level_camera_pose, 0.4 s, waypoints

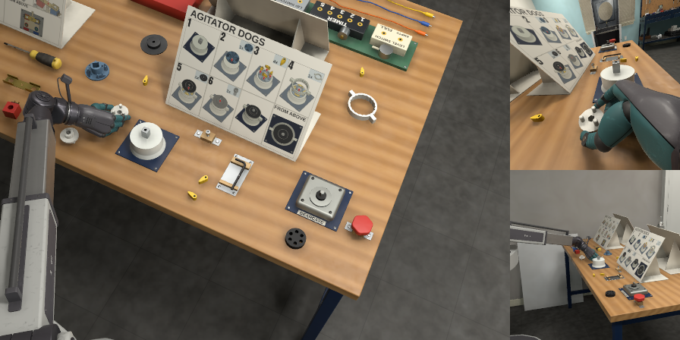R -290 1358 979, 41 64 65, 84 0 -54, 27, tips 15 14 122, 15 75 123, 6 36 86, -9 32 78, -18 32 70. Camera 1377, 6 86 51, 100 -7 0
R428840495541564565584500446027t500500500i500500500m500500500r500500500l500500500

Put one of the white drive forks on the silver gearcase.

R428835495541564565584500446009t501518497i502481497m500496493r501498493l502498493
